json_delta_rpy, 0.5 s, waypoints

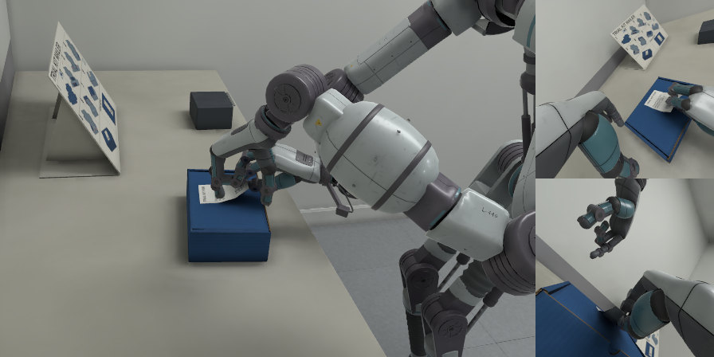R 659 107 113, 76 -27 -59, 62 1 79, 0, tips 22 50 153, 30 66 155, 6 67 154. L 685 271 186, -14 2 -99, -89 43 13, 48, tips 21 -11 153, 21 -105 155, 9 -54 93. Base. Camera 819 1204 772, -16 -85 -50, -99 13 10

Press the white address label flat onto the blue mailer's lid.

{"right": {"position": {"x": -0.3, "y": -0.5, "z": 0.6}, "thumb": {"thumb_x": 0.9, "thumb_y": 6.9, "thumb_z": -2.3}, "index": {"index_x": 0.1, "index_y": -5.5, "index_z": -2.3}, "middle": {"middle_x": 0.2, "middle_y": -3.5, "middle_z": -1.7}}, "left": {"position": {"x": 19.3, "y": -103.8, "z": -36.1}, "rotation": {"roll": -4.2, "pitch": 2.5, "yaw": -24.1}, "thumb": {"thumb_x": 0.0, "thumb_y": -0.1, "thumb_z": 0.0}, "index": {"index_x": 0.0, "index_y": -0.2, "index_z": 0.0}, "middle": {"middle_x": 0.0, "middle_y": 0.1, "middle_z": 0.5}}, "base": {"forward": -0.1, "left": 0.0, "turn_left": 0.0}}
